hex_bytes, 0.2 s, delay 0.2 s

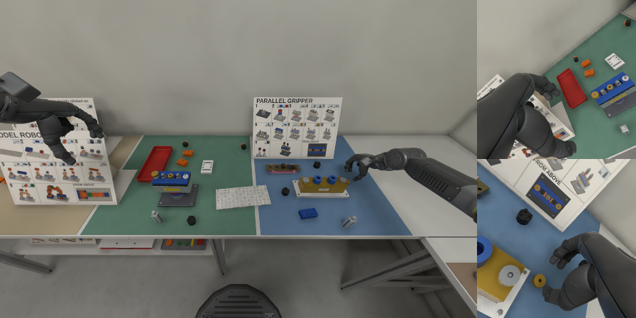R 492 565 471, 0 100 -1, -6 1 100, 36, tips 15 21 124, 24 72 126, 6 72 125, -10 40 67, -21 39 60. L -360 256 299, 0 100 0, -1 0 -100, 76, tips 15 -1 124, 24 -92 125, 7 -93 125, -10 -40 66, -21 -39 60. Base. Head 0 45. Camera 1470, 0 71 71, 100 0 0

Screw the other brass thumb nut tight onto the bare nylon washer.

8067FB839800800800A028008008008008008008008008008008008008008008007FC80280180080080034E800800800800800800800800800800800800800800800800800800800800
